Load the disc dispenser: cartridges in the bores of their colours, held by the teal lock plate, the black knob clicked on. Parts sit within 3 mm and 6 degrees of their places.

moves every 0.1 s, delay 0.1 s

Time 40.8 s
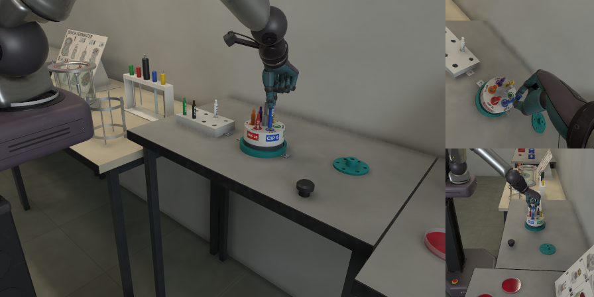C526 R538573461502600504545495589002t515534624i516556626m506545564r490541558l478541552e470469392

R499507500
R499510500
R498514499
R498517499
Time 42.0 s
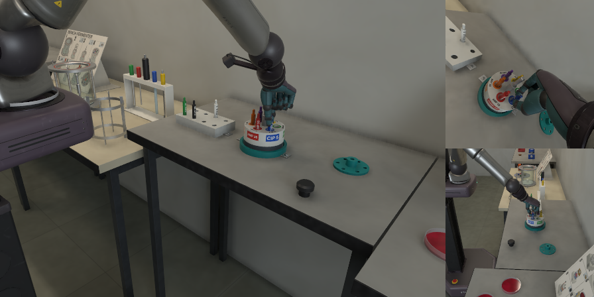C526 R538584461503600505545494589002t515534624i516556626m506545564r490541558l478541552e476476390

hold
Rt501506498i501494498r500501500
Rt500502499i500498499
R499499499t500499500i500501500r500499500
R499498499t500497500i500503500r500499500
R499495500t500495500i499505500
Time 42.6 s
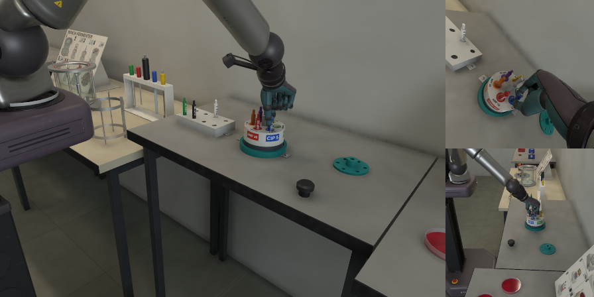C526 R538584461503600505545495589004t515532624i516558626m507545564r490541558l478541552e476476390

R499484500t500494500i499508499m500500502r500500503l500499503
R498471501t500498500i499506499m500497505r500499504
R495457503t501501500i500503500m500499504
R490449507500499500500t501501500i500502500r500500502l500500502
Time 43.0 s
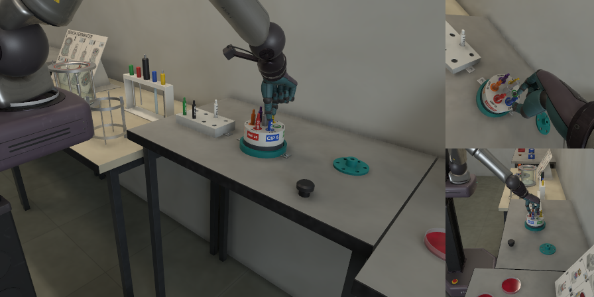C526 R538575461503600505545494589010t515528624i515564625m507543568r490540561l478540555e471470392

R480451517i500501500m500500502r500500502
R470460526500498500500m500500502r500500502l500500502
R461472534m500500502r500500502
R457481538500498500500m500500502r500500502l501500502
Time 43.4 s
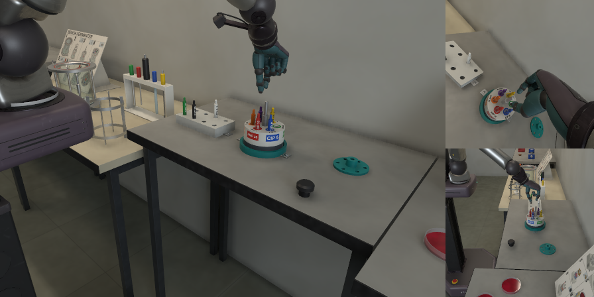C526 R528560469503600505543494590011t515529624i515565625m507543570r490540564l478540557e460460397

R454489540500498501500m500500502r500500502
R454494540500498501500m500500502r500500502
R454499540m500500502l500499501
R454503540499498500500m499500502
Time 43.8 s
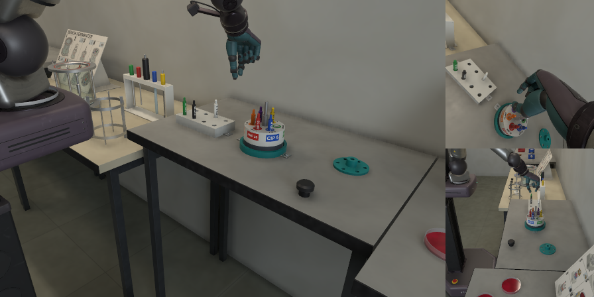C526 R511558483502600505542495591010t515529624i515565625m507543572r490540566l479540558e452454404

R454507540m499501502
R455510539500498500500l501500501
R455513539500498500500i500499500
R456516538500498501500
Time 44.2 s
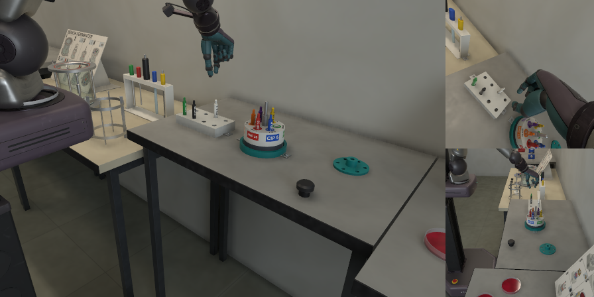C526 R494561497502600504539496592011t515529624i515565625m506544574r490540566l479539560e448452414

R457520538
R459525535500498500500
R464533531
R471539524500498500500
